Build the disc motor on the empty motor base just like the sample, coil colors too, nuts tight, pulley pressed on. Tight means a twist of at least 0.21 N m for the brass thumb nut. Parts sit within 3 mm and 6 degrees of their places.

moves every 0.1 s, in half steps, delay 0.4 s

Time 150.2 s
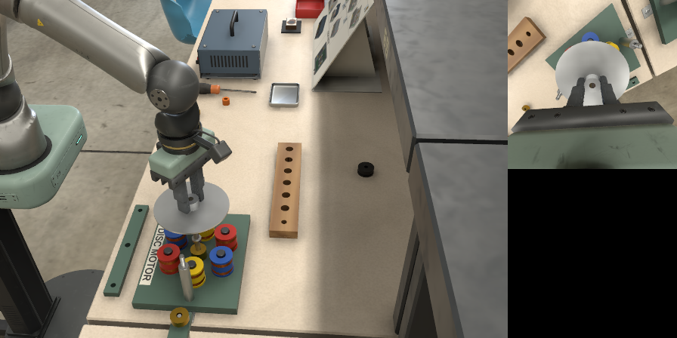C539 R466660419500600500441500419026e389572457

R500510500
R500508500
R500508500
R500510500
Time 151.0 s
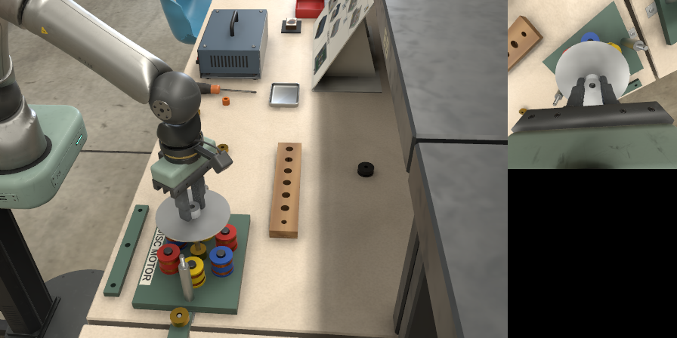C539 R466665419500600500441500419026e390573456

R500508500
R500508500
R500510500
R500510500
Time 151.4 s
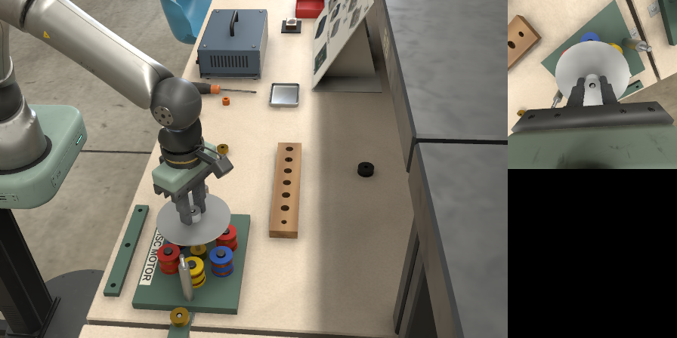C539 R466667419500600500441500419026e391574455

R500510500
R500510500
R500510500
R500508500
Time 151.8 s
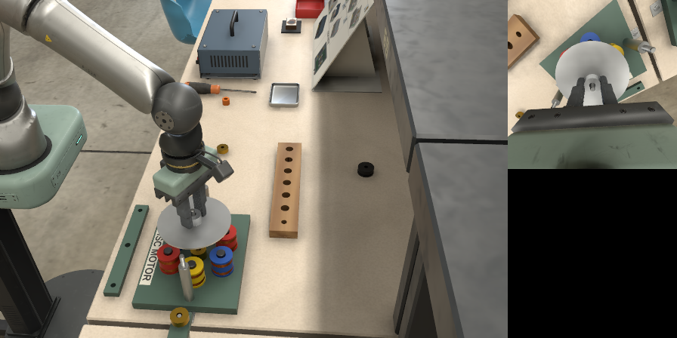C539 R466670419500600500441500419026e391574455

R498508501
R498510501
R500510500
R502510499
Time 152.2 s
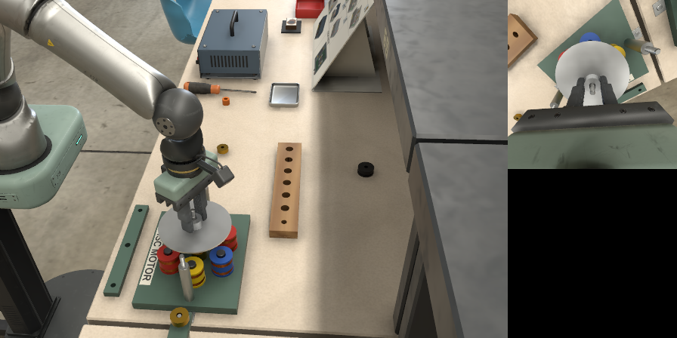C539 R466672419500600500441500419026e392575454

R500510500
R500510500
R500510500
R500510500
